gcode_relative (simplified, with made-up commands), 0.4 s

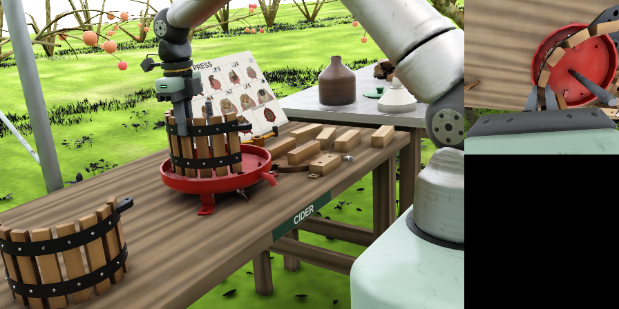R 633 -16 184, 0 0 -100, 19 -98 0, 12. Base. Camera -137 687 445, 64 -70 -30, -76 -64 -10

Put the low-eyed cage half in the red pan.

G91 G1 X-0.8 Y-3.8 Z-10.2 A-0.2 B0.0 C0.0 S0.0
